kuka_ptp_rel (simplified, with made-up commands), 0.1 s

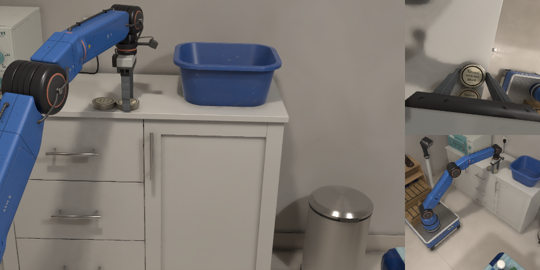R joints -71 39 48 0 93 71, 557 762 17, 0 0 -100, 0 -100 0, 78. Camera 774 -945 640, 2 92 -39, 100 0 3

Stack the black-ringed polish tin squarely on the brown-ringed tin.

PTP_REL {A1 0.01, A2 0.11, A3 -0.72, A4 0.00, A5 0.61, A6 -0.01}
GRIP(65.0)
